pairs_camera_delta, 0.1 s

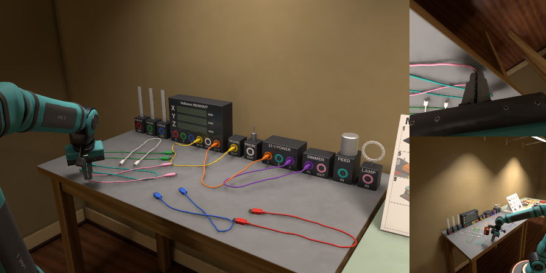R -382 126 1242, -9 78 62, -93 15 -33, 2. Camera 561, -3 -94 -34

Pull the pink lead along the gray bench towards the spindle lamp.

position x=+3 y=-44 z=-13 rotation rx=+0.0 ry=+0.9 rz=+0.4 grip=-2
